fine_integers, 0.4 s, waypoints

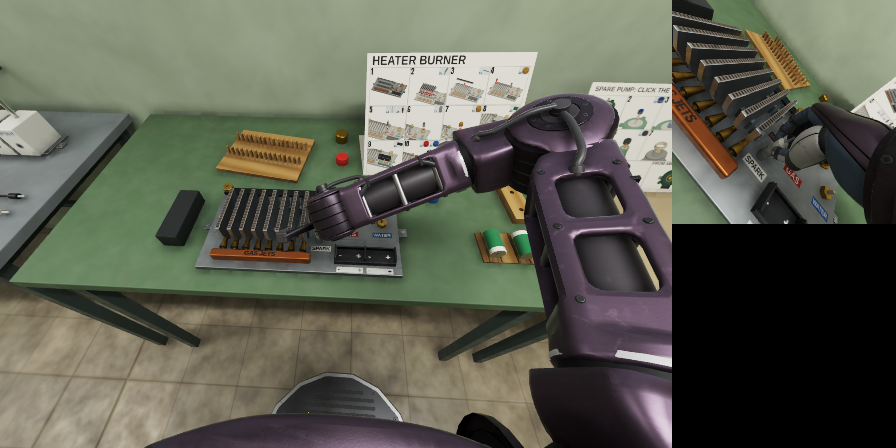R 449 61 71, 3 1 -100, 96 27 3, 6, tips 15 34 103, 20 54 104, 3 51 103, -9 34 56, -18 33 50. Base. Camera 125 3 533, 59 4 -81, 6 -100 0
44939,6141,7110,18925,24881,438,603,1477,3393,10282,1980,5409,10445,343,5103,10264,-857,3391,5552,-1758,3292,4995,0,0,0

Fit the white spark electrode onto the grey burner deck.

44910,6154,5983,18922,24880,445,0,1509,4713,9731,1840,4511,10155,349,4483,10015,-870,3445,5523,-1726,3290,4993,0,3,-2
